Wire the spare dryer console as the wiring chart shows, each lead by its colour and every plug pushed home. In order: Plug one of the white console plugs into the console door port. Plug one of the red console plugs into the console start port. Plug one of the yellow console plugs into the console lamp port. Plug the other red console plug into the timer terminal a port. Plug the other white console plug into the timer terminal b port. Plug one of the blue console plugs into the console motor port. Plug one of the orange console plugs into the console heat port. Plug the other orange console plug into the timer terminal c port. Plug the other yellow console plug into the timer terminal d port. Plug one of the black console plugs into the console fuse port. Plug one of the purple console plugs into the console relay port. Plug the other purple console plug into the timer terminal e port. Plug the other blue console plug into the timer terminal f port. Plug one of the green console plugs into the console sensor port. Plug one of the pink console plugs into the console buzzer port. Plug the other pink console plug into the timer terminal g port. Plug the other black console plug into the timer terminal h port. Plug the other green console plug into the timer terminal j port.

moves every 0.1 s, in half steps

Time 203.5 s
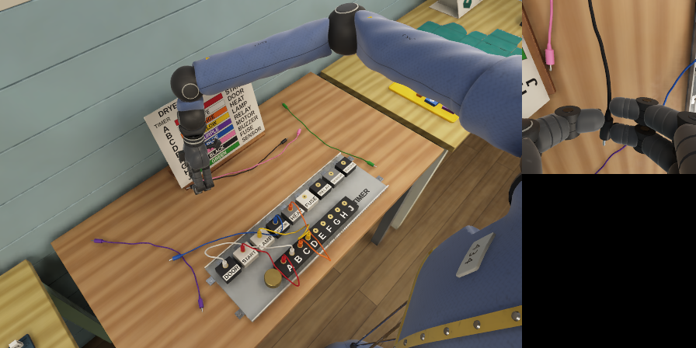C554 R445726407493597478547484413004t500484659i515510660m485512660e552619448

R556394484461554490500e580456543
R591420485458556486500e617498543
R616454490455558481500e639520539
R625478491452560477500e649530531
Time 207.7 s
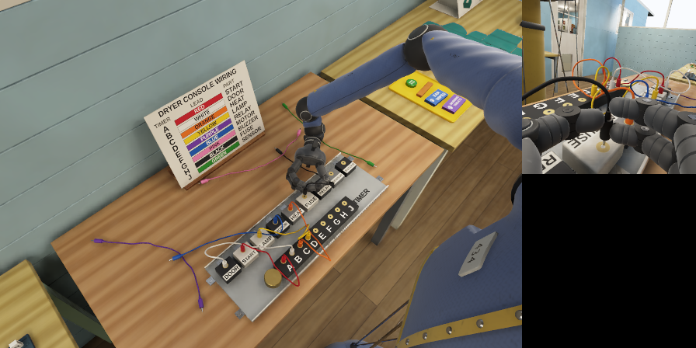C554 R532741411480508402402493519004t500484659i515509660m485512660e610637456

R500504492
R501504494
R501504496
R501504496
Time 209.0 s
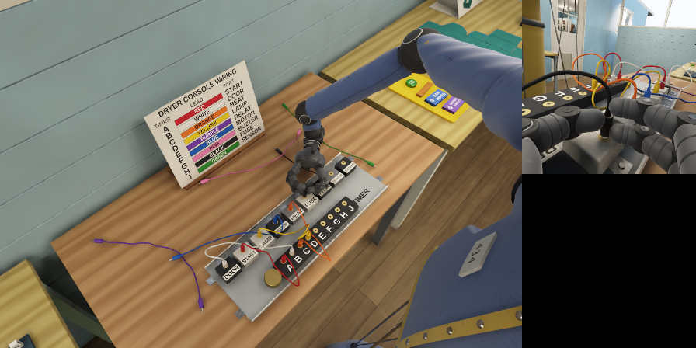C554 R533745411480508402402494519004t500484659i515509660m485512660e607639455

R501510494
Rt500505497i500496498m500495498
hold
R501500496t500506497m500494498
hold
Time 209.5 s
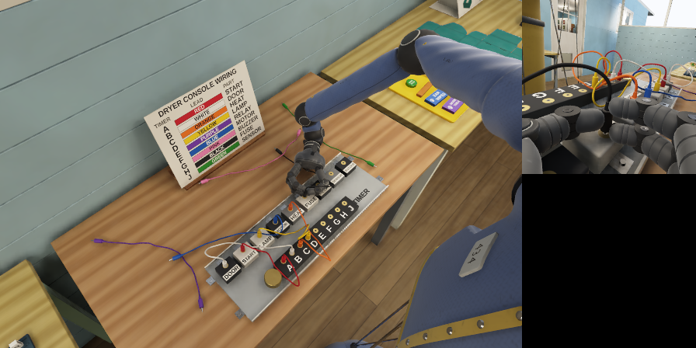C554 R533746411480508402402494519004t500483659i515509660m485511661e606640455

Rt500505497m500495498
R501498496t500502499i500499499m500498499
R501496496t500499500i500501500m500501500
Rt500498500i500503500m500503500
Rt500496500i500504500m500504500
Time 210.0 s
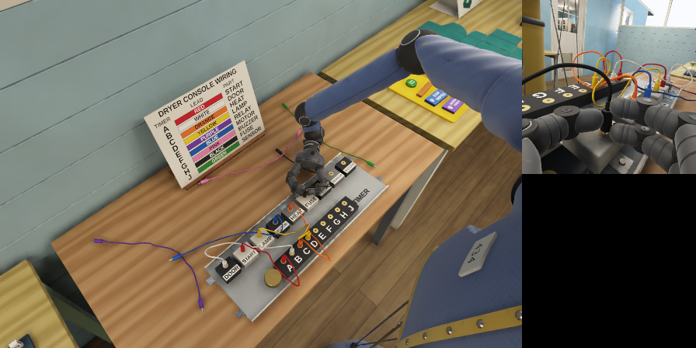C554 R533746411480508402402494519007t500482659i515511660m485512660e606640455

hold
R501496494t500499500m500503500
R501488494t500501500
R501482494
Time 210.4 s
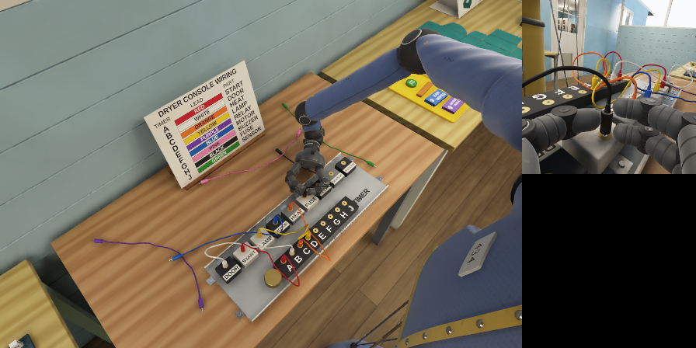C554 R532745411480508402402494519011t500480659i515513660m485516660e607640455

R501478496t500501500i500503500m500501500
R501478496t500501500
R501484496t500501499
R501492494
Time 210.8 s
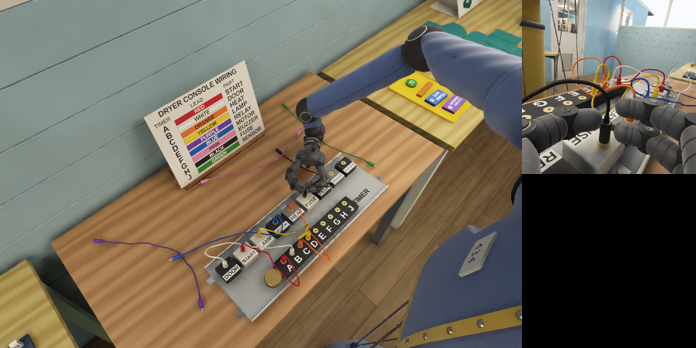C554 R533742411480508402402494519012t500482659i515516660m485516661e609638456

hold
Rt500501500
Rt500504500i500496500m500495499
Rt500505500i500495500
Rt500505500i500495500m500495500
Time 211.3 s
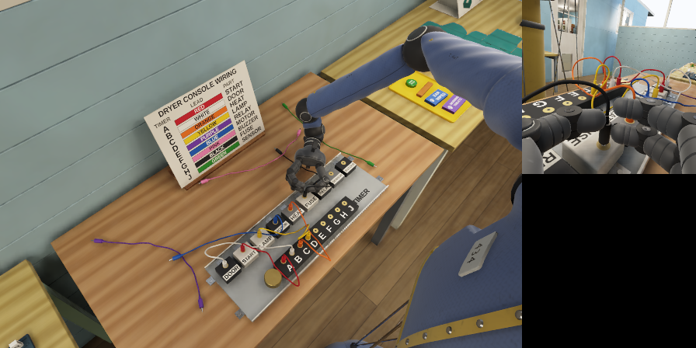C554 R532742411480508402402494519004t500486658i515512660m485512660e609638456

Rt500504500i500495500m500495500
Rt500499500i500495500m500500501
Rt500503497i500497498m500496497
Rt500508494i500495496m500493495
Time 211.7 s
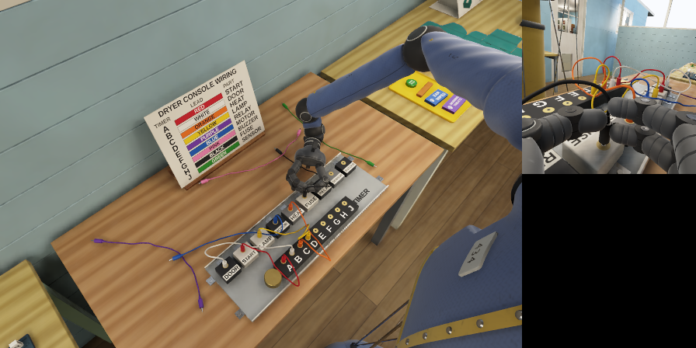C554 R532742411480508402402494519001t500487658i515507659m485512660e609638456

Rt500514492i500491494m500488493
Ri500493496
hold
Ri500497499m500485492
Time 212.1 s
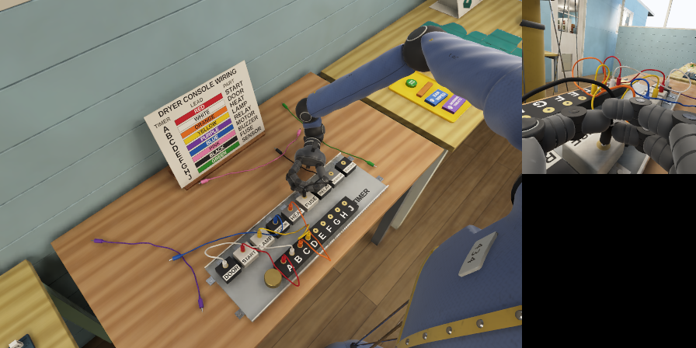C554 R533742411480508402402493519000t500490657i515502656m485514662e609638456

hold
Rt500511493m500484491
hold
hold
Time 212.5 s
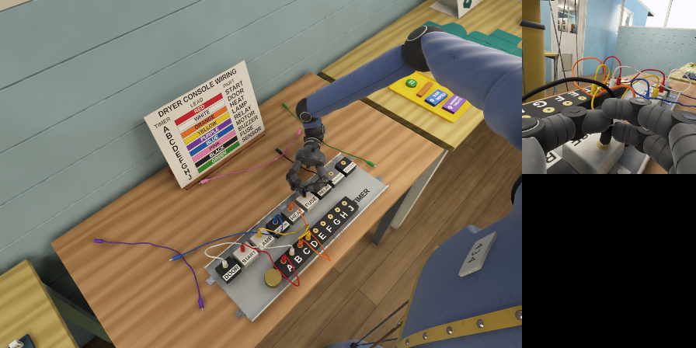C554 R533742411480508402402493519000t500490657i515502656m485514662e609638456

R501502494
R501506494
R501510496
R501512494i500495498
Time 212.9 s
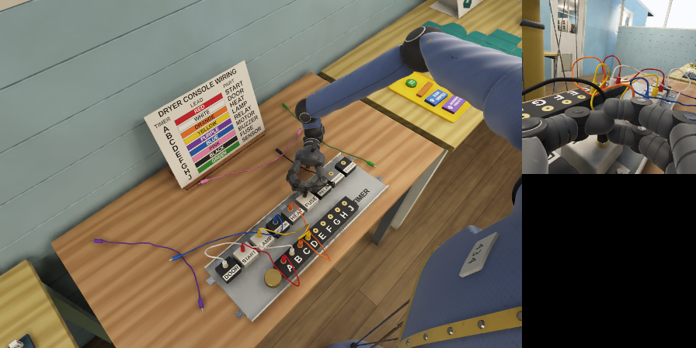C554 R532743411480508402402493519000t500494655i515503656m485508660e608638455

R503516493t500508496m500489494
R505516493
R504512491
hold
Ri500493498m500489494
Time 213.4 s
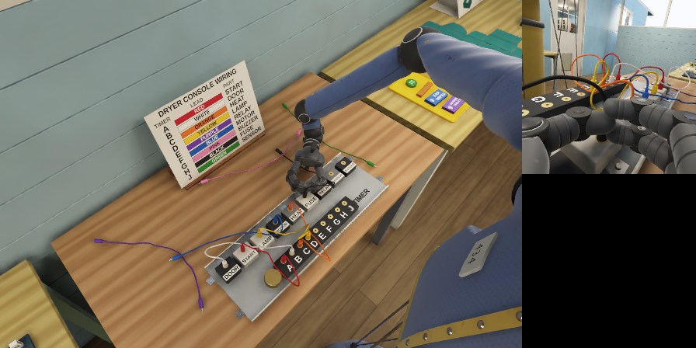C554 R532744411480508402402493519000t500495655i515503656m485508660e607639455

Rt500507496
Ri500494498
R506506489t500499499i500502500m500497496
R506504489t500485502i500511501m500510499
R506500491t500476504i500525503m500517500
R505496493t500476506m500517502
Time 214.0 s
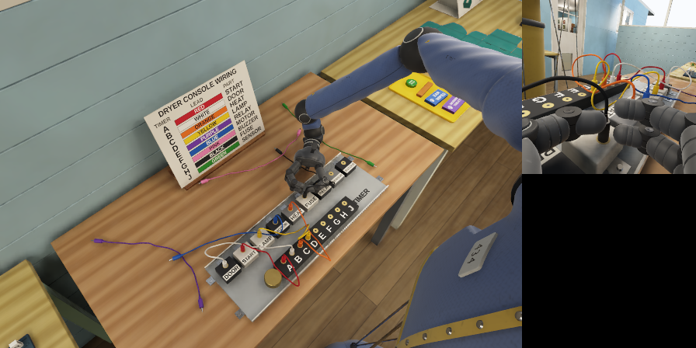C554 R532744411481508402402494519017t500480657i515520659m485519659e607639455

Rt500477505i500516502m500515501
Rt500490502
R501496494t500497501
Rt500502500
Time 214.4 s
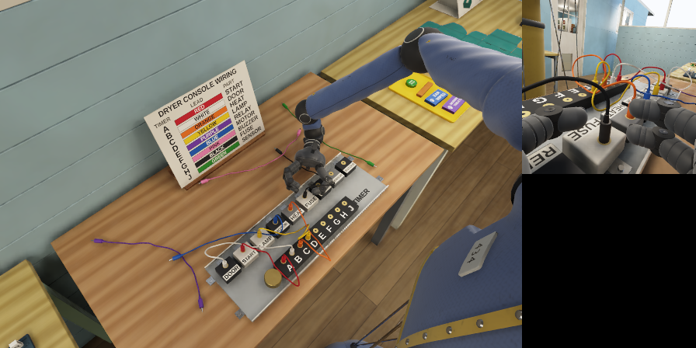C554 R532744411480508402402494519041t500466660i515530660m485530660e608639455

R500496498t500502499
R493490516
R485480536
R483452544505498505500
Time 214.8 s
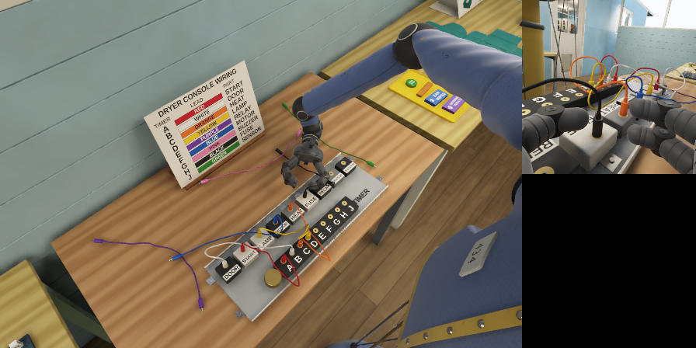C554 R530741416480508402402493519040t500467659i515530660m485531660e603636456

R484422542509498513500
R495394524515496523500
R503378504521494532500
R509370494527492541500
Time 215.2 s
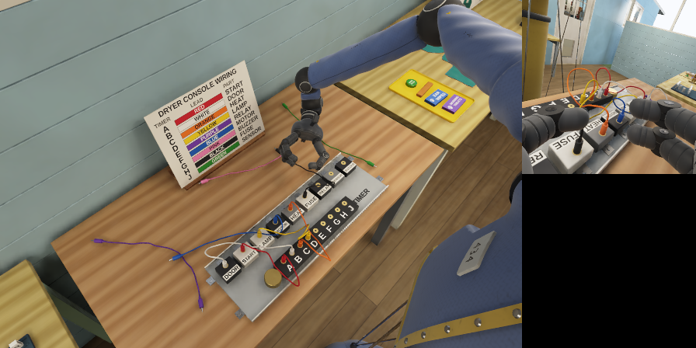C554 R529719422481517403405472514040t500467659i515530660m485531660e615622460

R506368489530490547500
R492376471532486548500e582426504
R474390450533482552500e559436500
R452428424536476554500e526464499
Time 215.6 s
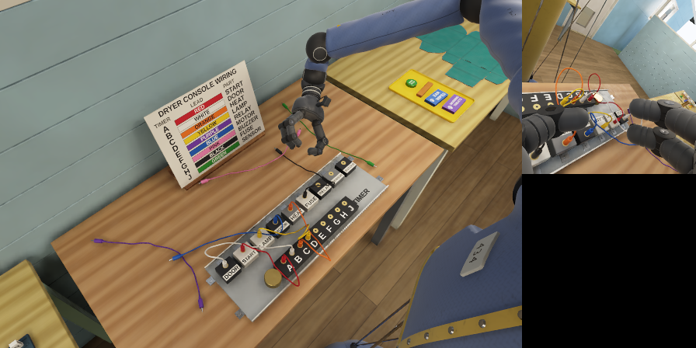C554 R526695415482534408422438492040t500467659i515530660m485531660e635606461

R438466405538474556500e498488502
R429490394538470557500e473500506
R427498392539466559500e455500507
R427506392540462557500e436504509
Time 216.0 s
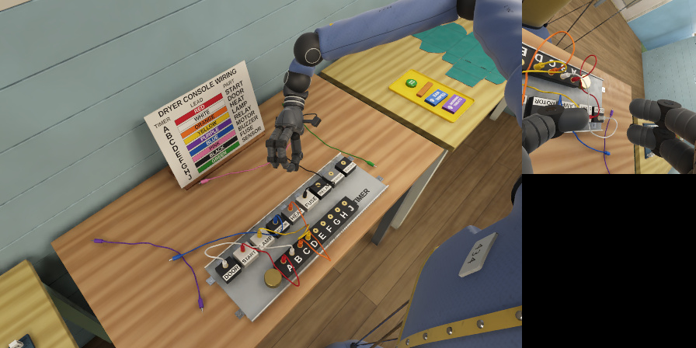C554 R511694394486553416459420457040t500467659i515530660m485531660e631604462

R428504396540458557500e426504507
R426504399540454555500e409504506
R427504403539452551500e391496506
R425502403538448547500
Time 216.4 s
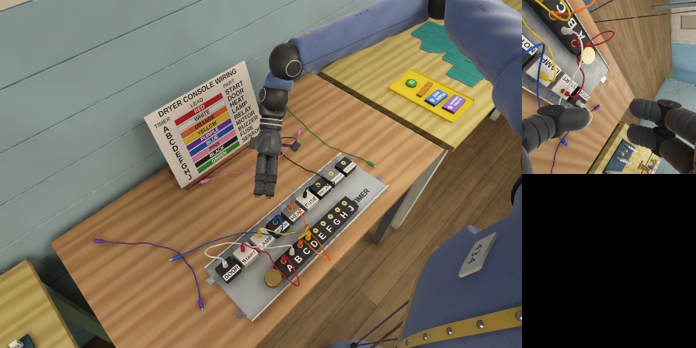C554 R495696373489570429510430429040t500467659i515530660m485531660e610604463

R425500405538446545500
R425500405537444541500
R426500409536444537500
R427496411533444532500e348500464
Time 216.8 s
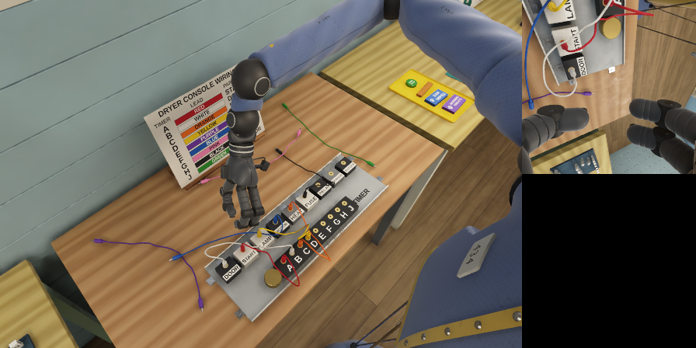C554 R479697355493584446558459429040t500467659i515530660m485531660e579602460

R431496414530444529500e354514454
R432498416528446525500e356510446
R432504418527446521500e352490436
R432508418526446519500e352478426
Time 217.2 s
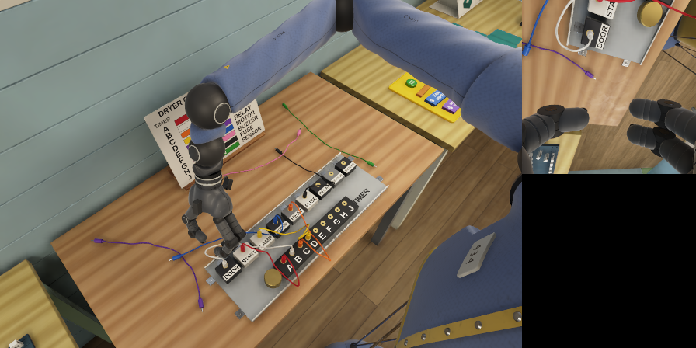C554 R464698338497592461588484455040t500467659i515530660m485531660e547603448

R438538425528444517500e361484418
R448574437528442515500e372500412
R463604459525440511500e395518417
R478618480524442509500e420530429
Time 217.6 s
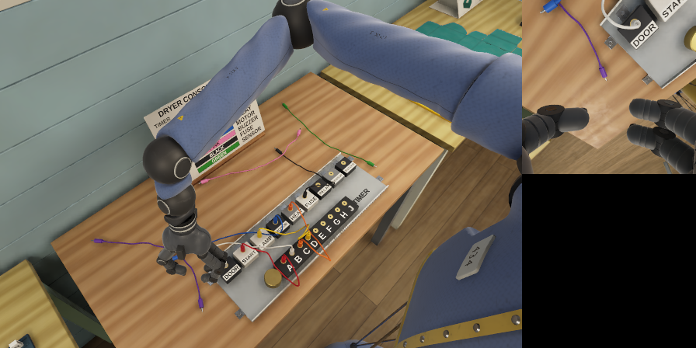C554 R454716327502597478600497495040t500467659i515530660m485531660e519602430

R488624490522448508500e436538436
R493628493519452504500
R493620493517460503500
R492608491513468502500e467562448
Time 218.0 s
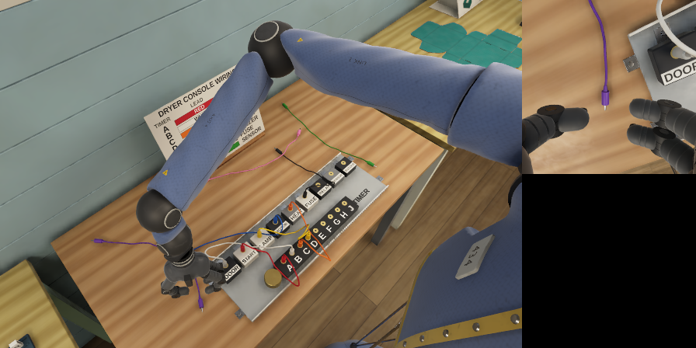C554 R452742326505599491596498529040t500467659i515530660m485531660e506611416

R496588493509480502500e485562464
R499564496
R500532498
R502510500500500500500
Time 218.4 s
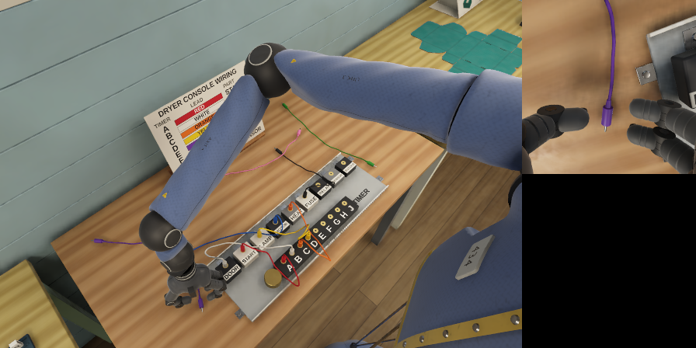C554 R451753325504600494594498535040t500467659i515530660m485531660e503620410

hold
R502498498
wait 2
R502498500
hold
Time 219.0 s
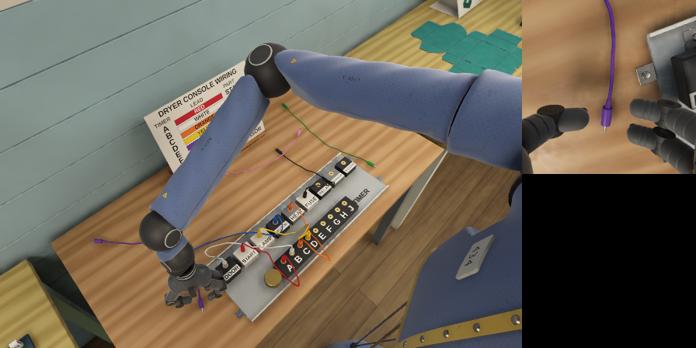C554 R451753326505600494594498535040t500467659i515530660m485531660e503621410

R502498500
hold
hold
R500498498
R500500498500502500500t500506499i500495500m500495500
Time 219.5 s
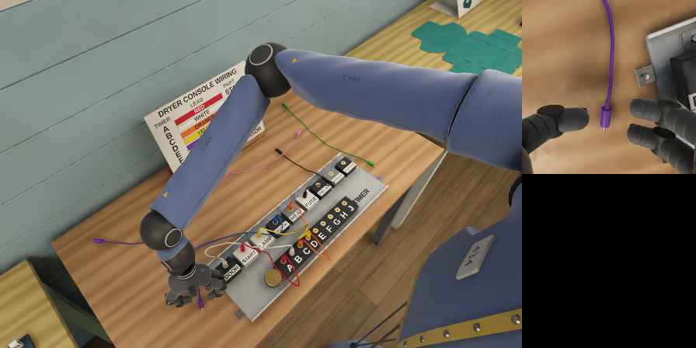C554 R451754326505600494594498535040t500468659i515530660m485530660e504621410

R500504498500504502500
R500506498500506502500t500505500i500495500m500495500
R500510498502506500500i500495500m500495500
R500512498502506500500t500502500i500495500m500495500
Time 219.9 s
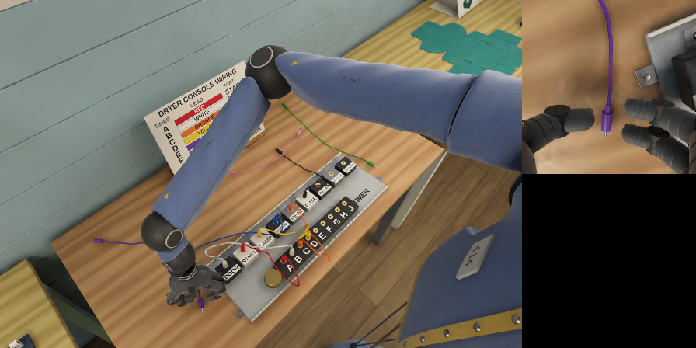C554 R451756326504600494595498531028t500474659i515523660m485524660e504622410

R500516498t500502500i500495500m500495500
R500516500t500503500i500495500m500495500
R502514498t500504500i500495500m500495500
R502508498t500504500i500495500m500495500
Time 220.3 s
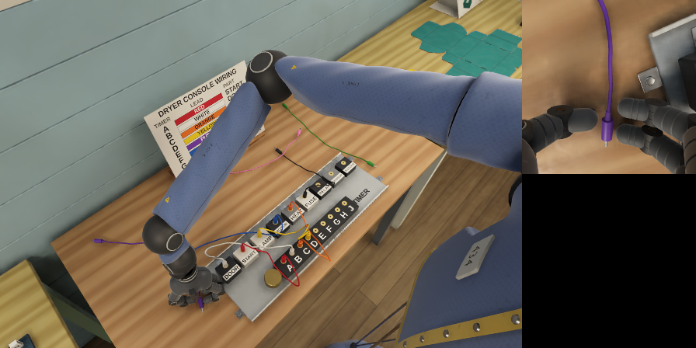C554 R451759326504600494595498530018t500477659i515517660m485518660e504624409

Rt500504500i500495500m500495500
R502498498500502500500t500504500i500495500m500495500
Rt500504500i500495500m500495500
Rt500505500i500495500m500495500
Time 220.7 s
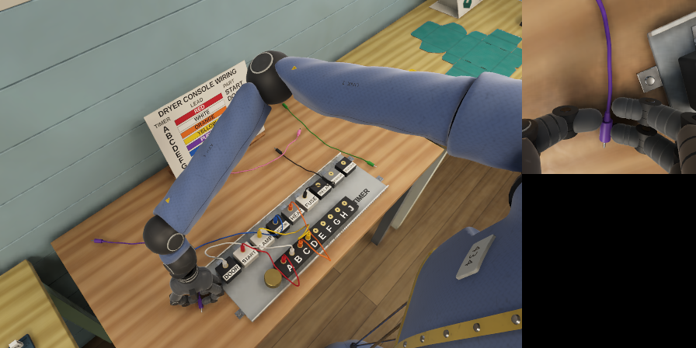C554 R451759326504600494596498529008t500482659i515512660m485512660e504625409

Rt500500499i500495500m500500501
Ri500495500m500501500
Rt500499499i500495499
Ri500495500
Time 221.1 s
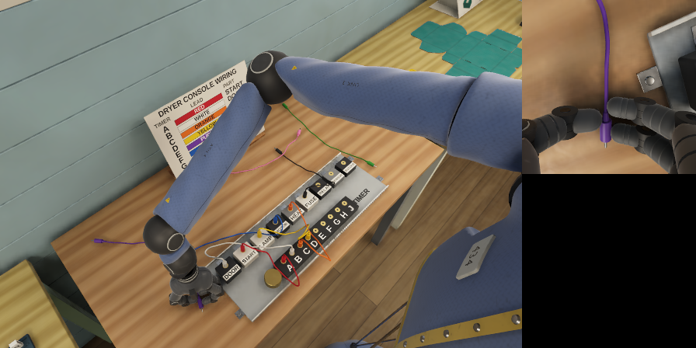C554 R451759326504600494596498529006t500481658i515507660m485513660e504625409

Rt500502500i500499499m500498499
Rt500504499i500499499m500496499
Rt500506498i500498498m500495498
Rt500504498
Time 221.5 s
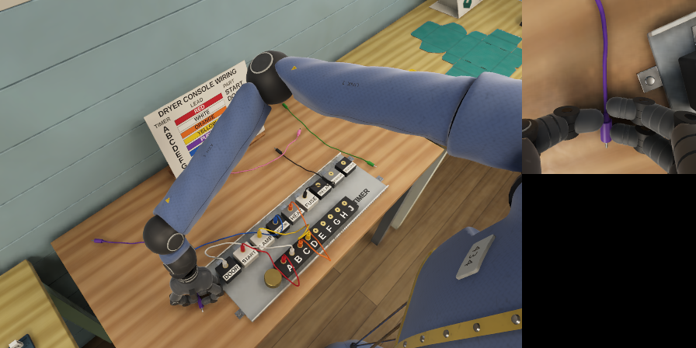C554 R451759326504600494596498529004t500483658i515506660m485512660e504625409

Rt500503499i500498499m500497499
hold
hold
R499480496
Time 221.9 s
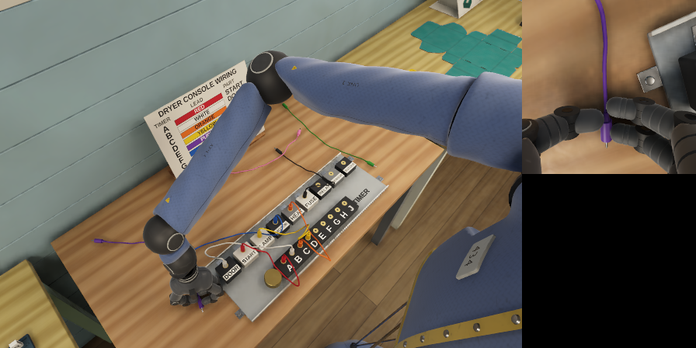C554 R451759326504600494596498529004t500483658i515506660m485512661e504625409

R500458498
R502430498498504500500
R506410499496510501500
R508388500494518501500t500503499m500496498
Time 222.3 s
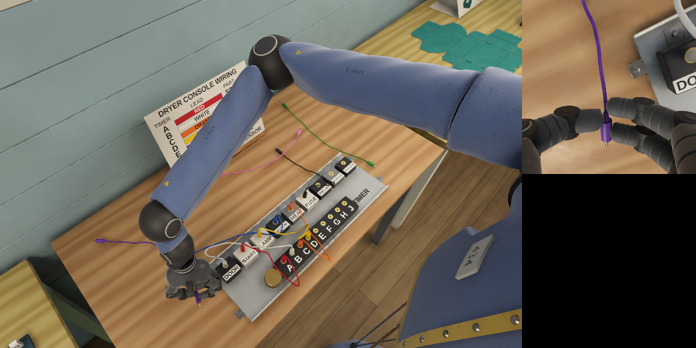C554 R451743326503600492597499524004t500483658i515506660m485512661e506618414

R510378500492526500500t500504499i500497499e528442545
R505374503489532496500t500505498i500497498m500495498e532444547
R495378505487536495500i500496498e536452546
R470394512485540495500t500506497m500494497e535462540
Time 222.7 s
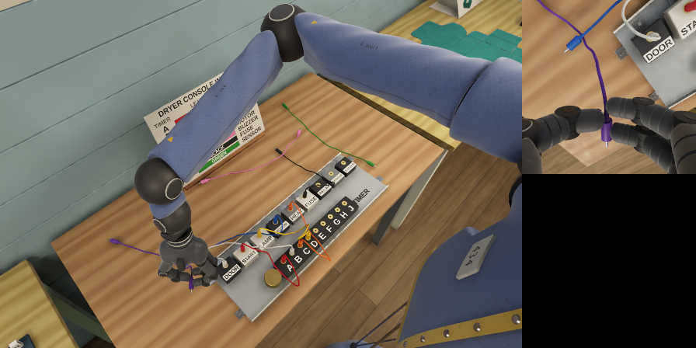C554 R451718327501599483600499500003t500484659i515506660m485512661e512606424

R441412522483542495500i500495498m500493497
R416436529482544491500
R407456533480546490500
R412470547480550490500t500506497
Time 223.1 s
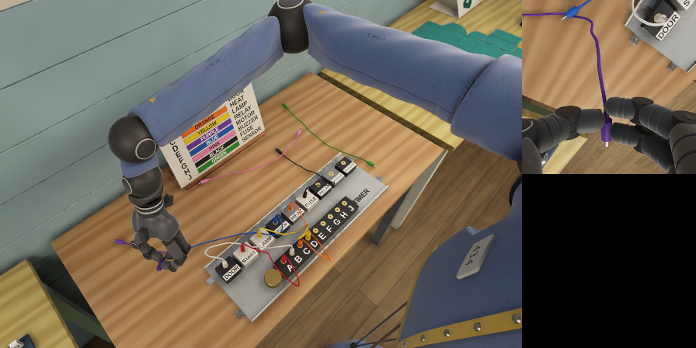C554 R433705334499595470594491468002t500484658i515505660m485512661e516603427

R430478565479550488500i500496497
R471492588479550486500
R511506604476552484500
R541516610476554482500e604542569
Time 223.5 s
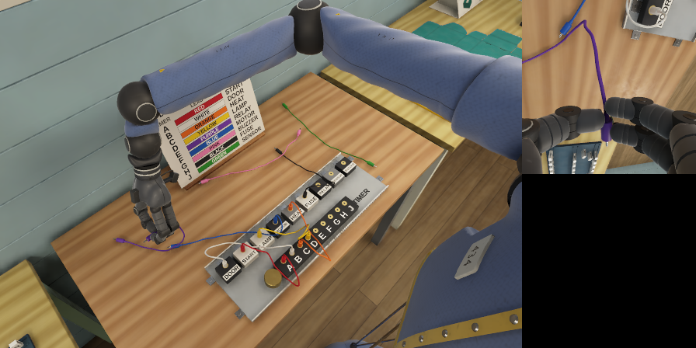C554 R429705354496590456573473438002t500484658i515505660m485512661e527610436

R550520606476552480500
R549520602473550477500
R549518600472550473500
R545514601471550469500t500505498i500497498m500494497
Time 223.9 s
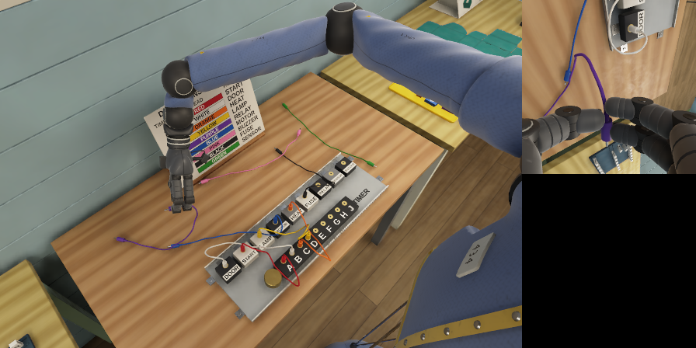C554 R439709376492581441539449424002t500484659i515505660m485512661e550618447

R547512599471550467500t500504499m500495498
R560508594470548465500i500498499
R576504584470544463500t500504498e584522524
R594498562470542461500e595520524
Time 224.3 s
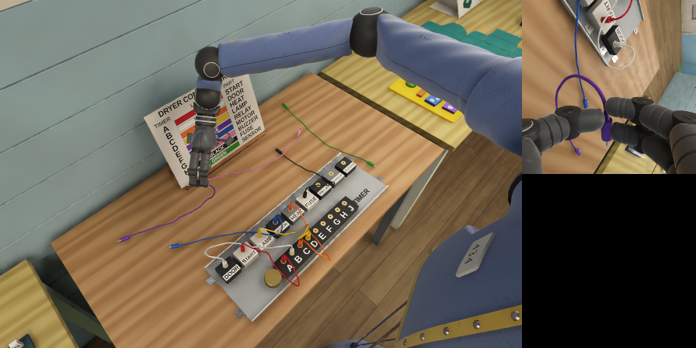C554 R453710395489569428496427431002t500484659i515505660m485512662e569624453

R608490541467540460500i500497498e608522521
R617486525467538460500e614520520
R621482520469536457500
R618482519468532455500
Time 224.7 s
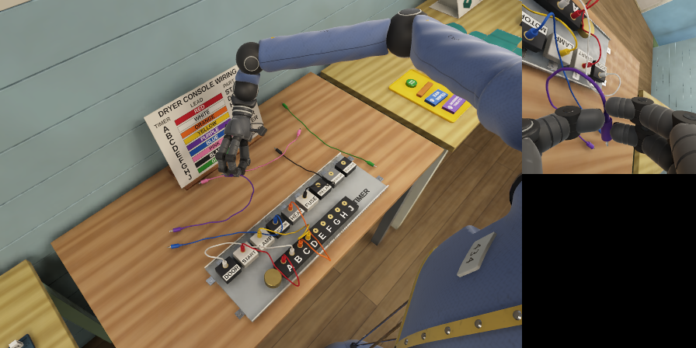C554 R478707402485555418456422456002t500484659i515505660m485512662e594628458

R617482521466530456500
R615484523466528456500
R613484526466524456500
R613486526468520455500
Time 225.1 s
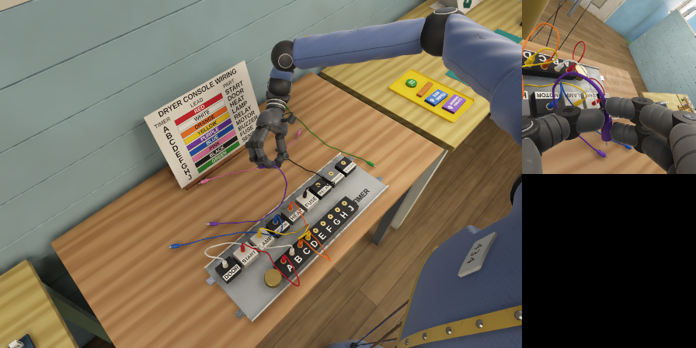C554 R502703408483540410426435485002t500484659i515505660m485512662e618628459

R612488528468518455500
R612490530470516455500e555468501
R610490531471514459500e542452508
R608492531474510460500e528444507
